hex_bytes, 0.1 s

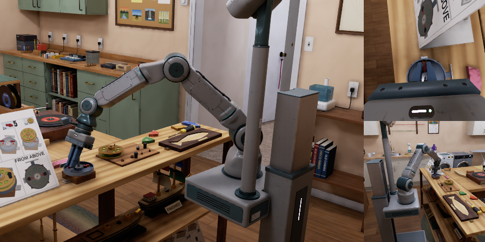R -388 591 1415, -28 90 -34, -75 1 67, 12. Base. Camera 658, 1 28 96, 100 -4 0

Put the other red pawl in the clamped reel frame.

7EC7FD822800800800EA1800800800
